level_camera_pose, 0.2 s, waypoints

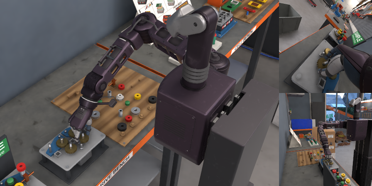R -166 1022 908, 0 100 0, -56 0 -83, 22, tips 13 16 105, 12 63 105, 5 38 53, -8 36 47, -18 35 42. Base. Camera 1990, 2 67 75, 100 -3 0
R459756477500600500444500417022t500500500i500500500m500500500r500500500l500500500 B500500500

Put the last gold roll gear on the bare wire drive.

R459755477500600500444500417025t500497500i500503500
